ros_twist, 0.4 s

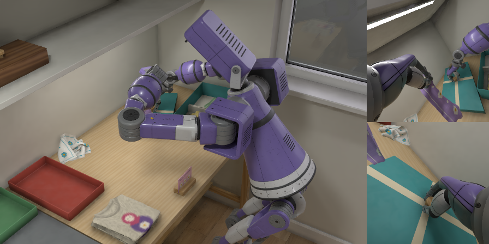R 672 -280 39, 1 3 -100, 92 40 2, 15, tips 16 35 122, 22 62 124, 4 68 124, -12 62 122. L 533 -60 328, 31 -26 -92, -70 59 -40, 0, tips 14 -50 122, 23 -58 128, 4 -42 123, -13 -47 122. Base. Camera -444 1368 1281, 41 -73 -55, -87 -49 0

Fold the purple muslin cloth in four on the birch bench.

right_twist: {linear: {x: 0.000, y: 0.000, z: 0.000}, angular: {x: 0.00, y: 0.00, z: 0.00}}
right_gripper: {position: 0.000}
right_thumb: {thumb_x: 0.000, thumb_y: 0.000, thumb_z: 0.000}
right_index: {index_x: 0.000, index_y: 0.000, index_z: 0.000}
right_middle: {middle_x: 0.000, middle_y: 0.000, middle_z: 0.000}
right_ring: {ring_x: 0.000, ring_y: 0.000, ring_z: 0.000}
left_twist: {linear: {x: 0.000, y: 0.000, z: 0.000}, angular: {x: 0.00, y: 0.00, z: 0.00}}
left_gripper: {position: 0.000}
left_thumb: {thumb_x: 0.000, thumb_y: 0.000, thumb_z: 0.000}
left_index: {index_x: 0.000, index_y: 0.000, index_z: 0.000}
left_middle: {middle_x: 0.000, middle_y: 0.000, middle_z: 0.000}
left_ring: {ring_x: 0.000, ring_y: 0.000, ring_z: 0.000}
cmd_vel: {linear: {x: 0.000, y: 0.000}, angular: {z: 0.000}}
